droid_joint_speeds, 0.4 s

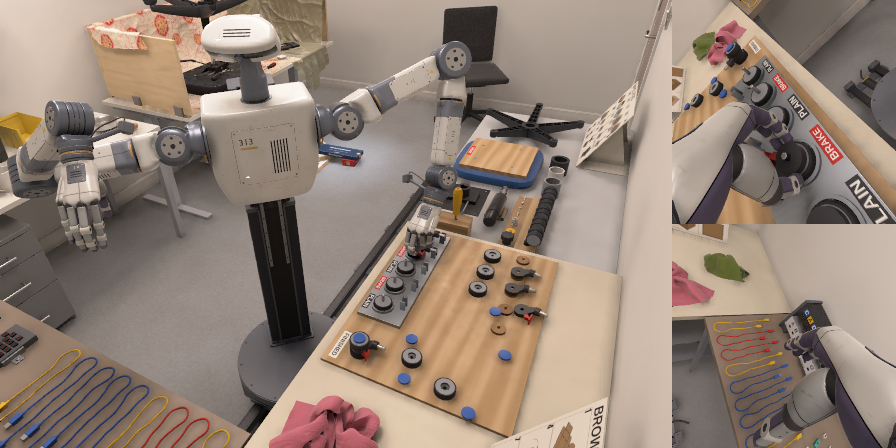R joints 26 86 18 130 91 -98 39, 380 -364 416, 0 0 -100, 100 0 0, 96, tips 15 -12 123, 21 106 124, 4 106 125, -13 107 122, -28 104 102. L joints 18 113 -84 127 14 14 33, 213 400 54, 0 0 -100, -64 77 0, 36, tips 15 -21 124, 24 -73 126, 7 -72 125, -10 -43 56, -22 -42 51. Torso joints 729. Base. Camera 1268 -71 959, -80 17 -58, 25 97 -5

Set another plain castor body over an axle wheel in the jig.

[0.00, 0.00, 0.00, 0.00, 0.00, 0.00, 0.00, 0.00, 0.000, 0.000, 0.000, 0.000, 0.000, 0.000, 0.000, 0.000, 0.000, 0.000, 0.000, 0.000, 0.000, 0.000, 0.000, 0.00, 0.00, 0.00, 0.00, 0.00, 0.00, 0.00, 0.54, 0.000, 0.007, 0.000, 0.000, -0.006, 0.000, 0.000, -0.006, 0.000, 0.000, 0.006, 0.016, -0.002, -0.002, 0.007, 0.000, 0.000, 0.000, 0.000]
